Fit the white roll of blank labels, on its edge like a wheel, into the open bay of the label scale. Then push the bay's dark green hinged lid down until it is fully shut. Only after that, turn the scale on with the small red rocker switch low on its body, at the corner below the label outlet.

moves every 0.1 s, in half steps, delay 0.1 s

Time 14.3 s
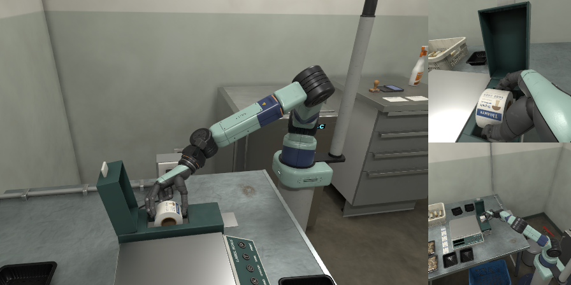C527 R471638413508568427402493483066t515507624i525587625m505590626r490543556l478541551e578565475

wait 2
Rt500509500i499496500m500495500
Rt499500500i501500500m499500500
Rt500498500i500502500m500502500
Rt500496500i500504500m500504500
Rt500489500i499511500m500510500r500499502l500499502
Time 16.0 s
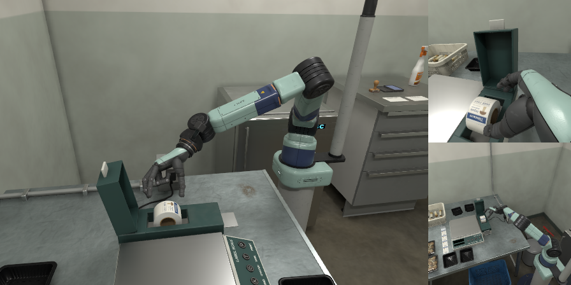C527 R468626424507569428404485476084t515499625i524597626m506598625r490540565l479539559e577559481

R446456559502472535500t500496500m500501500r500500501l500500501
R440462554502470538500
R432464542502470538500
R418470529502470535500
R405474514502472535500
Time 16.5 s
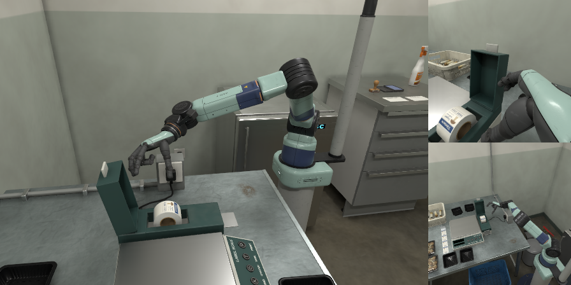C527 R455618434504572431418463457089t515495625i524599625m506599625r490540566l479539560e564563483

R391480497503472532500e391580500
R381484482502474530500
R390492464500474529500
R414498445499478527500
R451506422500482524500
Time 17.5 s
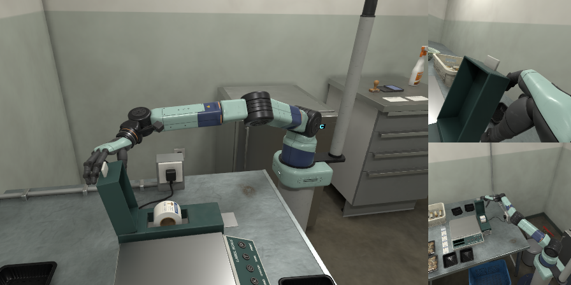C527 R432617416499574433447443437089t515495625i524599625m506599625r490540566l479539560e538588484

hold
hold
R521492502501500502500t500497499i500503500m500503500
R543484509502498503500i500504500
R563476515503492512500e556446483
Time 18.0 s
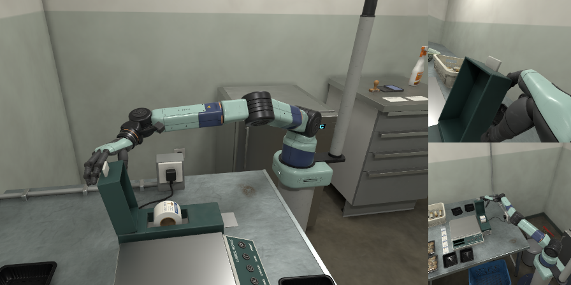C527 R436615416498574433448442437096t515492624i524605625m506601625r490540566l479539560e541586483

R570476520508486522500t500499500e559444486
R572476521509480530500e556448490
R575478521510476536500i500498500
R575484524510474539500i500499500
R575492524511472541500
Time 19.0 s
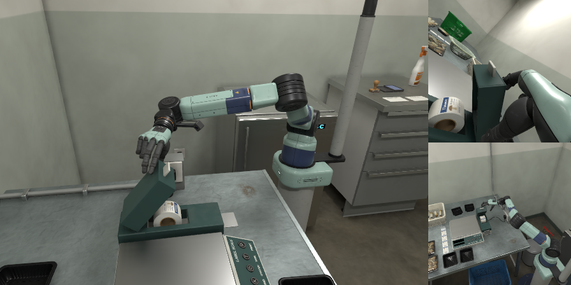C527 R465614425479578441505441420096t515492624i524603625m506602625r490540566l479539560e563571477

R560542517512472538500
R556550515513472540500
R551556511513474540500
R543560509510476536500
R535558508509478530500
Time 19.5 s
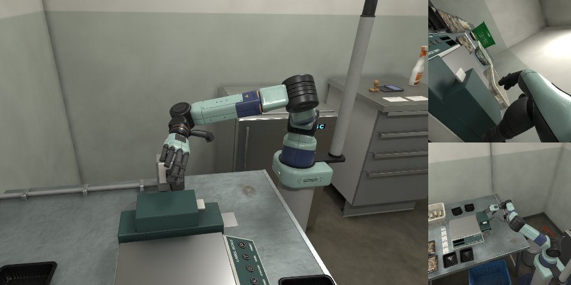C527 R475625428468575442535453419095t515492624i524603625m506602625r490540566l479539560e569572473

R523552506508484522500
R515544504503490512500
R508530502
hold
hold
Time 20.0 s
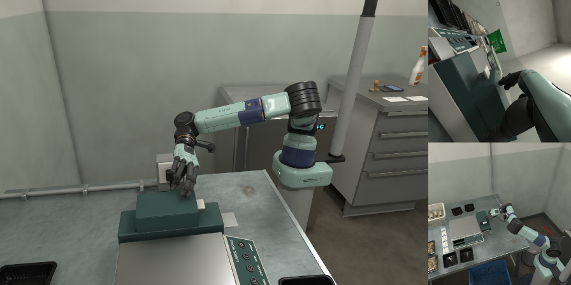C527 R478631428466574442543457420096t515492624i523603625m506602625r490540566l479539560e570575470

R500502500
hold
Ri501499500
R512488506501498502500i501499501
R532468519501496504500
R560460524501490512500
R586470519500480522500
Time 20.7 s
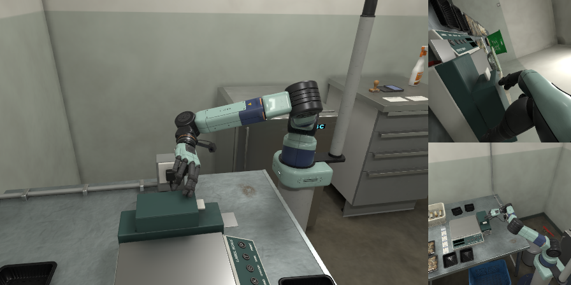C527 R481629430466573441545458421095t515492624i524602625m506602625r490540566l479539560e574572471

R605492508503472529500
R614504500502468535500
R615518498503466537500
R613530498502466535500
R605548501504468534500
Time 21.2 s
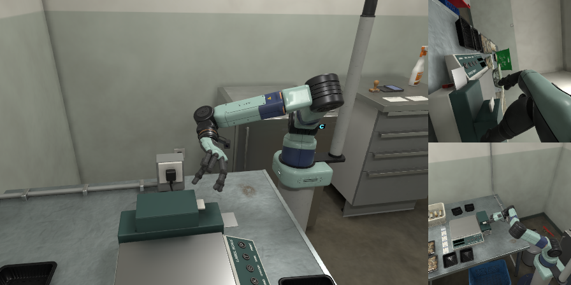C527 R504628431462566435569473433095t515492624i524602626m506602625r490540566l479539560e591569470

R598566501505468533500
R589586502505470533500
R582606502507472532500
R571610497505476528500
R557602488504480524500
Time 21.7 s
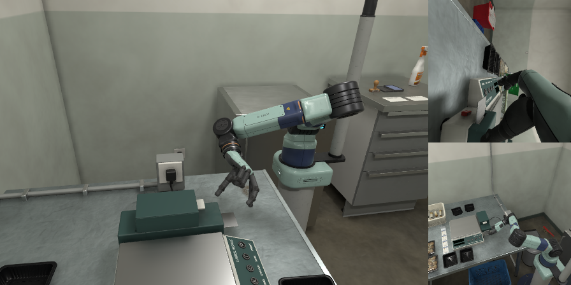C527 R521643431462560430584492447095t515492624i524602626m506602625r490540566l479539560e603577464

R541580472504484517500
R527558455502490511500
R516536438502494506500
R509524428
R503514437
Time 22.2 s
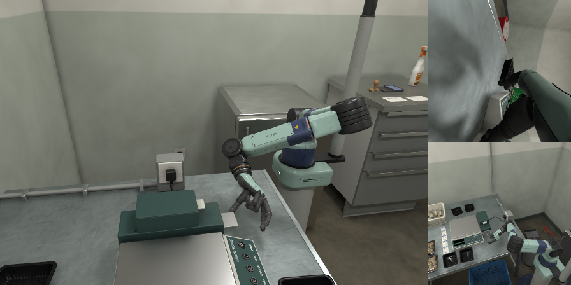C527 R528657421462557427589502455095t515492624i524602626m506602625r490540566l479539560e607584461

R502508460
hold
hold
hold
hold
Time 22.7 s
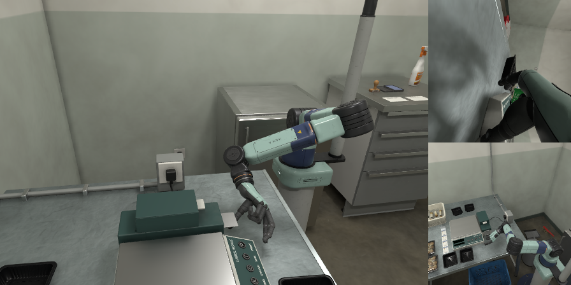C527 R528658416462557427589502455095t515492624i524602626m506602625r490540566l479539560e608585460

R487498499
R476498497
R472498498
R474500501
R481500504
R480500506
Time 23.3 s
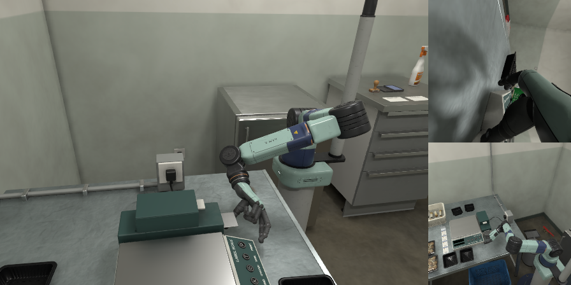C527 R524658416462557427589502455092t515495625i524602626m506602625r490540566l479539560e604586460

Rt499496499
R489502502t499494498
R493502500t499491498
Rt499489497
Rt499488497
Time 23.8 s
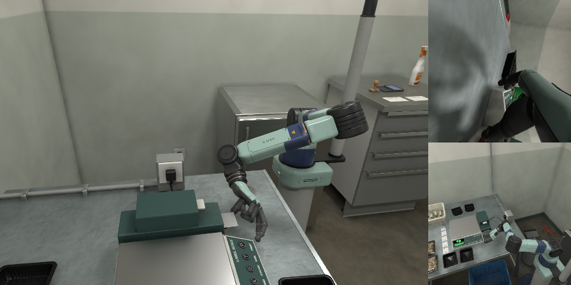C527 R523658417462557427589502455089t516498626i524602626m506602625r490540566l479539560e603586460

Rt499487496
R502502506t498486496
R520500518t498485495
R532494543t498485495
R534482571t499497499
R526464587t501505502
R516442584t501508503e505432535
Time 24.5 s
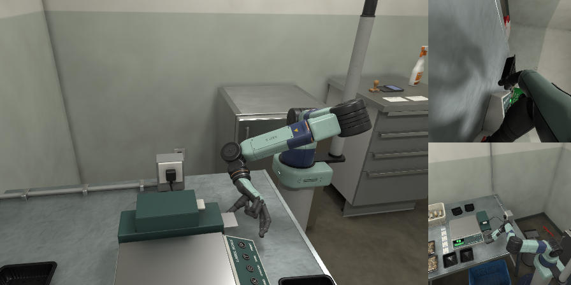C527 R527656425462557427589502455096t514484621i524602626m506602625r490540566l479539560e606583461

R509416569e503412551
R502392552
R498376540
R495370532e517402578
R495390525e512414574
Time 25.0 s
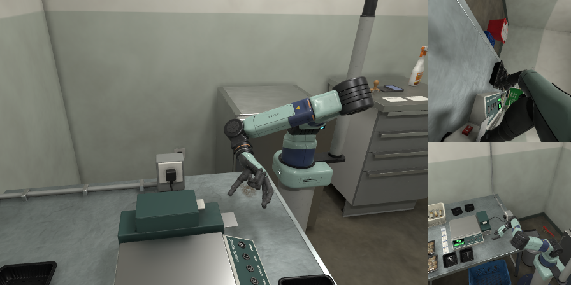C527 R529637437462557427589502455096t515491624i524602626m506602625r490540566l479539560e609565472

R497430517
hold
hold
hold
hold
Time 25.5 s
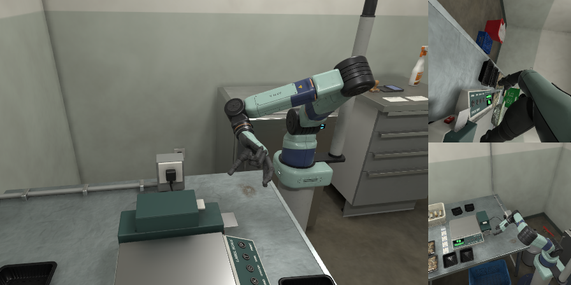C527 R528626440462557427589502455096t515491624i524602626m506602625r490540566l479539560e610558479

hold
hold
hold
hold
hold
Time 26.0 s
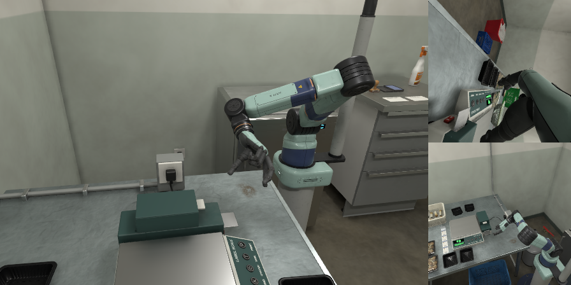C527 R528626439462557427589502455096t515491624i524602626m506602625r490540566l479539560e610558479

hold
hold
hold
hold
hold
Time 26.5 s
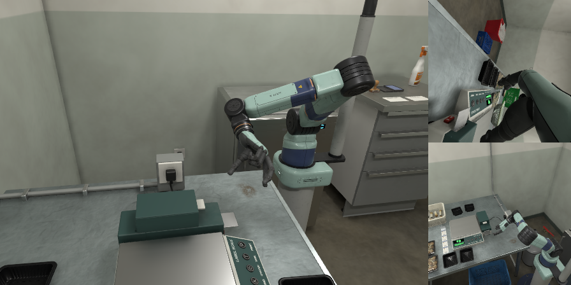C527 R528626439462557427589502455096t515491624i524602626m506602625r490540566l479539560e610558479

done
